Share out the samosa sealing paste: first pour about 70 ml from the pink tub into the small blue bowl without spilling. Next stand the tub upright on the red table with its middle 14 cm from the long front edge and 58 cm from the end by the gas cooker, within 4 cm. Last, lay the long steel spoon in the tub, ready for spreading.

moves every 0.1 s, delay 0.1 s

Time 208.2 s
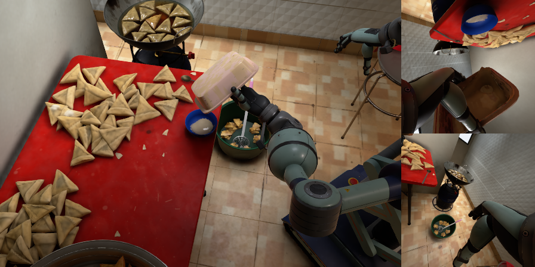C557 R619706447500600499444501583096t515488623i521606624m504606625r487607622e698663477 L518696414431429517534449421096t517518621i522388622m503397625r488396622e562676315

L506392494502500510500e508499480
L509373495502500512500
L509359498502500514500
L505428498501500508500
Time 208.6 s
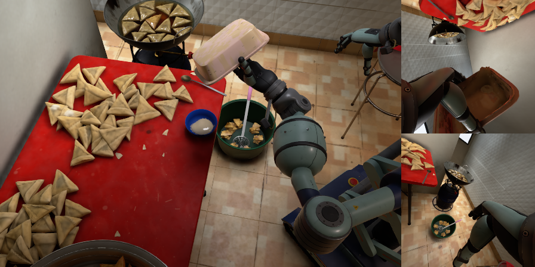C557 R619705447500600499444501583096t515488623i521606624m504606625r487607622e698663477 L520658413440421515539455420096t517519621i522388622m503397625r488396622e565678305

L499543498499500496500
L491624498498500488500
L491631498499500488500e488513523
L495615499499500489500e486492540
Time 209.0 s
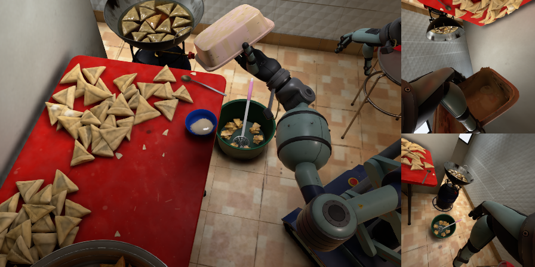C557 R619706447500600499444501583096t515488623i521606624m504606625r487607622e698664477 L520662413439422516539454420096t517519620i522388622m503397625r488396622e565678306

L498587499498500491500e487478550
L501509498499500499500e496491515
L503433497501500506500e505505484
L506394495502500510500e508499478
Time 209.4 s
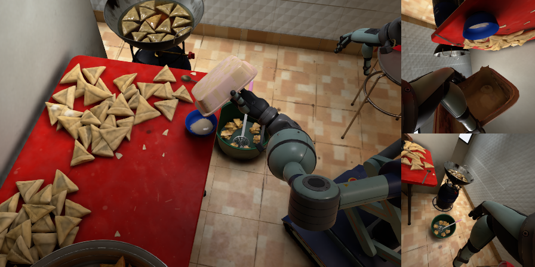C557 R619706447500600499444501583096t515488623i521606624m504606625r487607622e698664477 L518695414432429517534449421096t517519620i522388622m503397625r488396622e562677314

L509375495502500512500e506481493
L509360498502500514500
L506416498501500508500t501454506
L500532498499500497500
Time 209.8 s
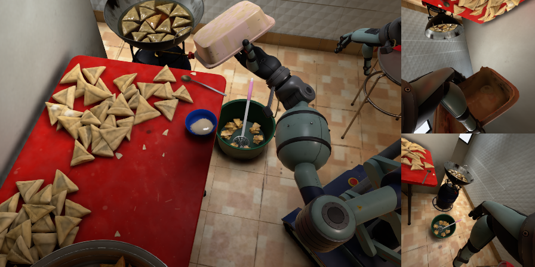C557 R619706447500600499444501583096t515488623i521606624m504606625r487607622e698663477 L521644413444418515541457420096t517519620i522388622m503397625r488396622e566674305

L492618498498500489500
L490632498499500488500
L494618499499500489500
L498593499499500491500e486479551
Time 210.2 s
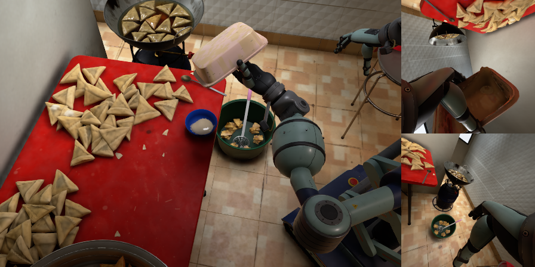C557 R618706447500600499444501583096t515488623i521606624m504606625r487607622e698664477 L519675413436425516537452420096t518519621i522388622m503397625r488396622e564679307

L501519498499500498500e494491520
L503438497501500506500e504504487
L505397494502500509500e508500479
L509378496501500511500e506483493
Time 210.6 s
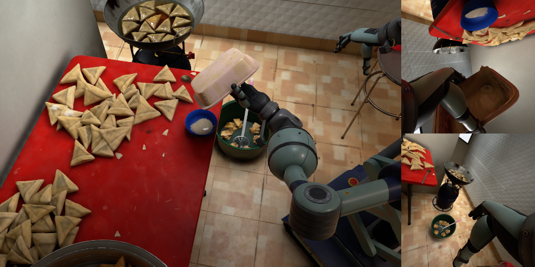C557 R619706447500600499444501583096t515488623i521606624m504606625r487607622e698663477 L518686414434427516535451421096t518519621i522388622m503397625r488396622e563679310

L509361498501500513500
L507406498501500509500
L501519497500500499500
L493612498499499490500
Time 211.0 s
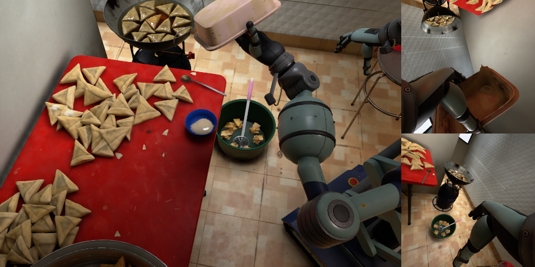C557 R619706447500600499444501583096t515488623i521606624m504606625r487607622e698663477 L522637413446417515542458420096t518519621i522388622m503397625r488396622e566673305

L490634498498500487500
L493619499498500489500
L497599499499500491500e486478552
L501530498500500497500e493481530
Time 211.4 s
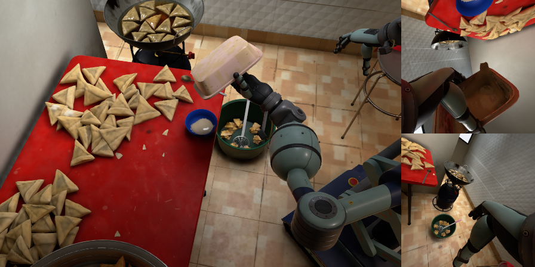C557 R618706447500600499444501583096t515488623i521606624m504606625r487607622e698663477 L518685413434427516535450421096t518519621i522388622m503397625r488396622e563680309

L502451497501500504500e504488494
L505406495502500508500e509489480
L508394495501500510500e508484487
L507382497501500511500
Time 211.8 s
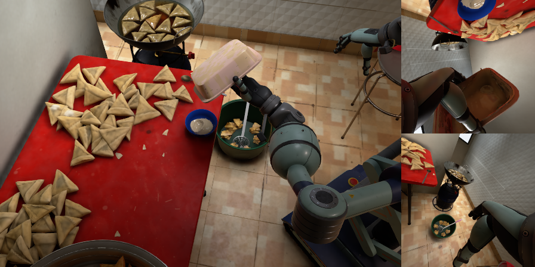C557 R619706447500600499444501583096t515488623i521606624m504606625r487607622e698664477 L519678413436425516536452420096t518519621i522388622m503397625r488396622e564676308

L506374497502499512500
L505443496501499506500
L500546497499500496500
L492618498498500489500t499454506i498527507
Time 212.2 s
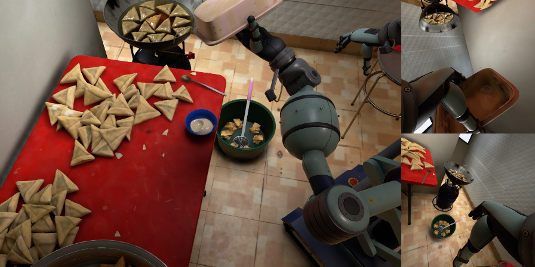C557 R619706447500600499444501583096t515488623i521606624m504606625r487607622e698663477 L522636413447417515543458420096t518519621i522388622m503397625r488396622e568667305

L490627498499500488500
L494617499499500489500e486482550
L498602499499500490500e487463574
L499561498499501494500e491473563
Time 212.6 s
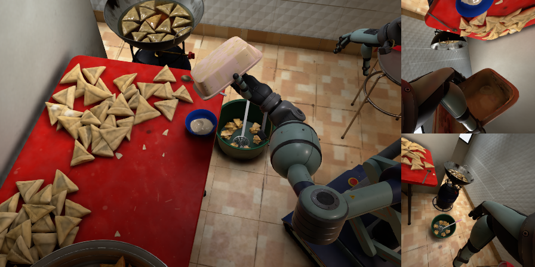C557 R618706447500600499444501583096t515488623i521606624m504606625r487607622e698663477 L518686413433427516535450421096t518519621i521388621m503397625r487396622e563673312

L499522499e496491533
hold
hold
L501497498
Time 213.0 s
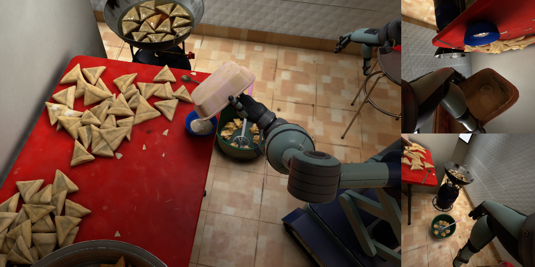C557 R619706447500600499444501583096t515488623i521606624m504606625r487607622e698664477 L518703414430431517532448421096t518519621i521388621m503397625r487396622e561667326

hold
hold
hold
hold
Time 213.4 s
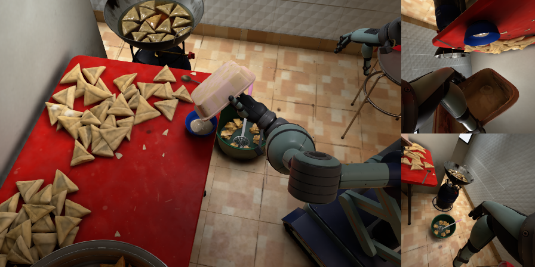C557 R619706447500600499444501583096t515488623i521606624m504606625r487607622e698664477 L518703414430431517532448421096t518519621i521388621m503397625r487396622e561667325

hold
L500498498
hold
hold
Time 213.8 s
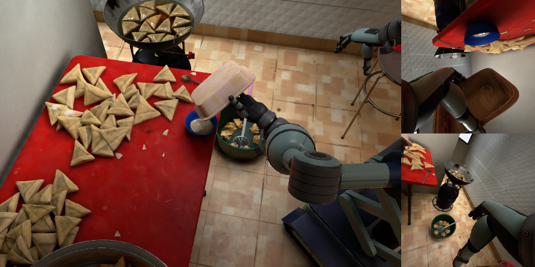C557 R619706447500600499444501583096t515488623i521606624m504606625r487607622e698664477 L518703414430431517532448421096t518519621i521388621m503397625r487396622e561667325

hold
hold
Lt498453506r501503500
hold
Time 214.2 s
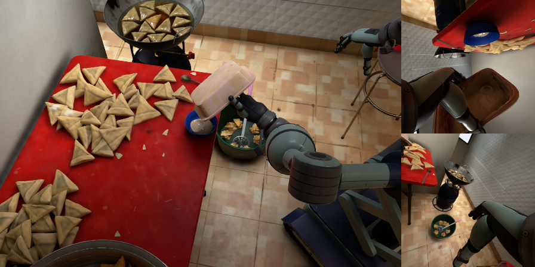C557 R619706447500600499444501583096t515488623i521606624m504606625r487607622e698664477 L518703414430431517532448421096t518519621i521388622m503397625r487396622e561667325

L501498498500499500500t498455506i499527507
L501497499500499498500t499457507i499526507m501518500
L501497500500498495500
L501496501499496492500t500458507i498524507m501517500
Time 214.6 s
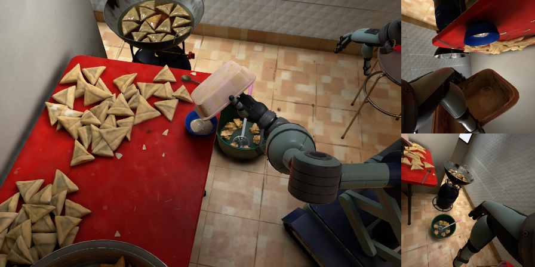C557 R619706447500600499444501583096t515488623i521606624m504606625r487607622e698664477 L518703414429432517532447421096t516519620i522388622m503397625r488396622e561666325

L501495502499495489500t501458508i498522507
L500494503499494485500m501516500r500502500
L497495503498495483500t502458508
L493495502497496482500t502458508i499521506
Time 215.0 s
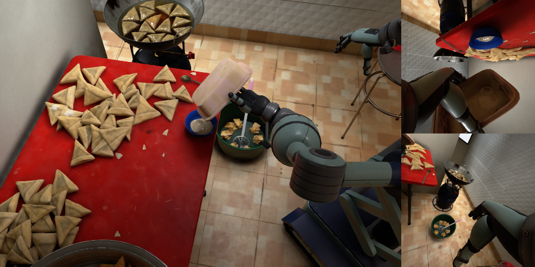C557 R619706447500600499444501583096t515488623i521606624m504606625r487607622e698664477 L517702415418445512528441424096t516521620i522389622m503398625r488397622e562663325

L490496501497498482500r500503500
L487496500498499482500
L485496499498499481500
L485494500497500481500
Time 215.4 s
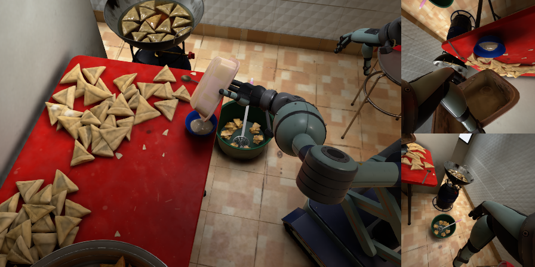C557 R619706447500600499444501583096t515488623i521606624m504606625r487607622e698664477 L513702416406469511514433427096t517521620i522389622m502398626r488397621e565658322

L485494500497500481500
L484494500498499481500
L484495500498497481500
L484495500498496482500
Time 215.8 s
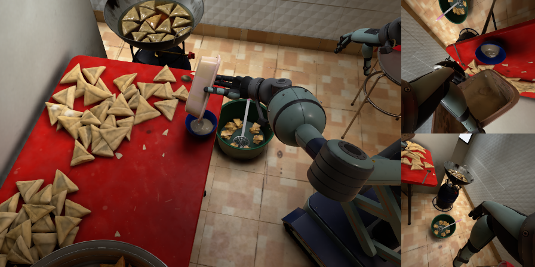C557 R619706447500600499444501583096t515488623i521606624m504606625r487607622e698664477 L505702417401497511494429430096t517521620i522389622m502398626r488397621e569650322

L485496500498496482500m502515499r500504501
L485496499499496483500e503488531
L485496499499495483500e492506523
L485500497499494482500e485519519
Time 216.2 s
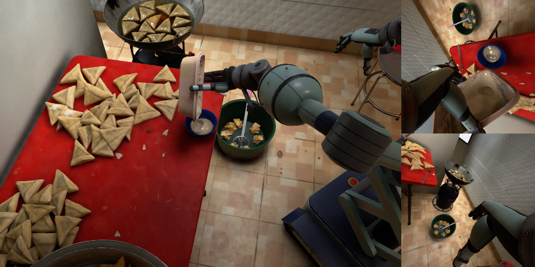C557 R619706447500600499444501583096t515488623i521606624m504606625r487607622e698663477 L499701418403523506479430431096t518521620i522389622m503398625r488397622e574640330

L486501497500494482500
L489501494501492483500
L492500492502491485500
L494501489503489486500
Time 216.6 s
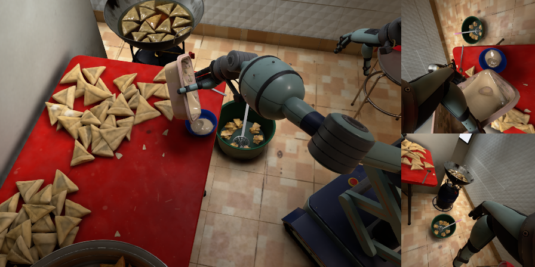C557 R619706447500600499444501583096t515488623i521606624m504606625r487607622e698664477 L492703417412547497469437429096t518521620i522389622m503398625r488397622e569646333

L494501486503487486500
L495500484503486486500
L496500484503486487500t500458508i498520506
L496501484504486487500
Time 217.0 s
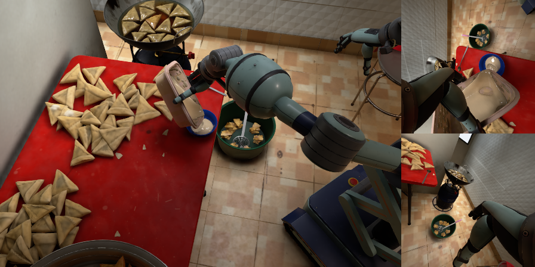C557 R619706447500600499444501583096t515488623i521606624m504606625r487607622e698664477 L490704411426565485470447421096t518521620i522389622m503398625r488397622e567649335

L495501484504486487500
L495501483504486487500
L496501483504486488500
L496502482505485488500
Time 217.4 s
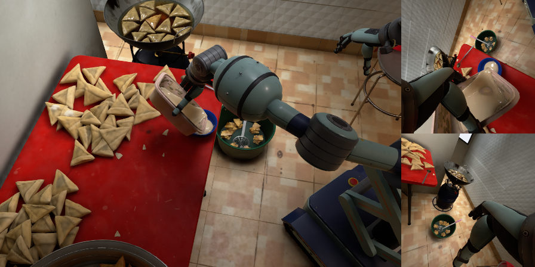C557 R619706447500600499444501583096t515488623i521606624m504606625r487607622e698664477 L488706405444579476477457412096t518521620i521389622m503397625r488397622e565652338

L496503481506485489500
L496504480507485490500
L496504479508485491500
L496504478508485492500
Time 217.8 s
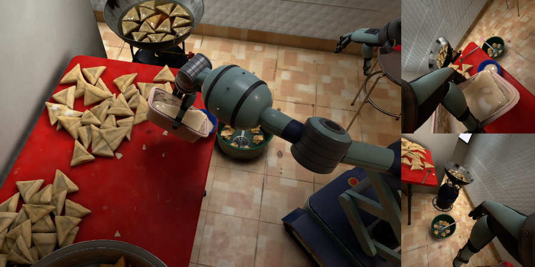C557 R619706447500600499444501583096t515488623i521606624m504606625r487607622e698664477 L486708398464589473491468406096t518521620i521389622m503397625r488397622e564656337

L496504479509485492500t499457508
L496505479509484491500
L496505478509484491500
L497505478509485492500
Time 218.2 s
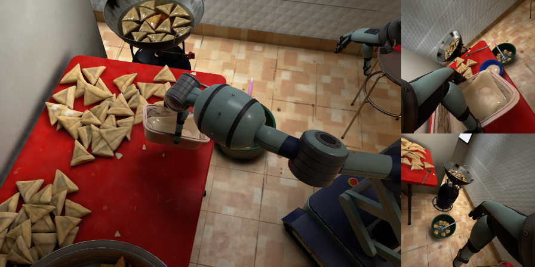C557 R619706447500600499444501583096t515488623i521606624m504606625r487607622e698664477 L484711390482596479510481402096t517521620i521389622m503397625r488397622e562661332

L498506477509485493500
L498507476510484493500
L498509474510484494500
L499510473511485495500
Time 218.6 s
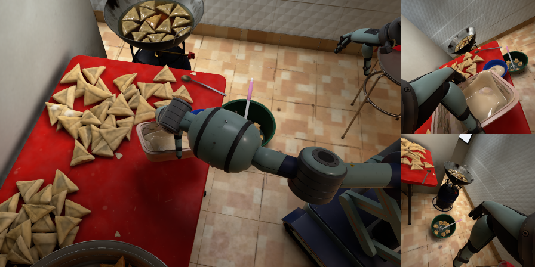C557 R619706447500600499444501583096t515488623i521606624m504606625r487607622e698664477 L482714381497599490530492405096t517521620i521389622m503397625r488397622e562665324

L500511472511485496500i499519506
L501513474510486497500
L502515478508488497500
L502518484506492498500
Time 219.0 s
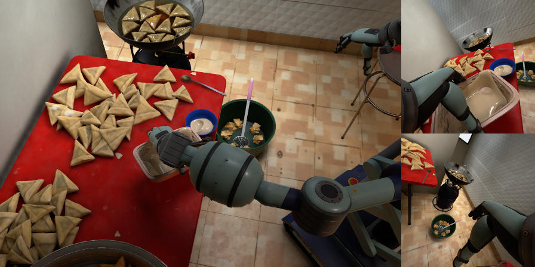C557 R619706447500600499444501583096t515488623i521606624m504606625r487607622e698664477 L481720372503600506550503413096t517521620i521389622m503397625r488397621e564673311

L503521489504495499500
L504521494
L504518497
L504513498500500500500
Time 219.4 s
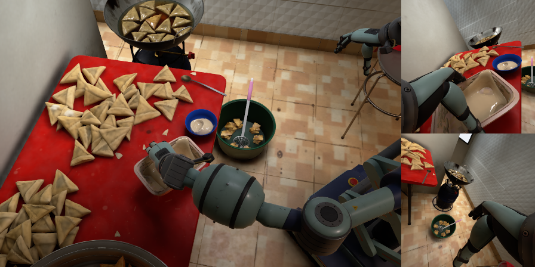C557 R619706447500600499444501583096t515488623i521606624m504606625r487607622e698664477 L480729368505599513557508418096t518520620i521389622m503397625r488397621e565681305

L504507498
L504502498
hold
hold
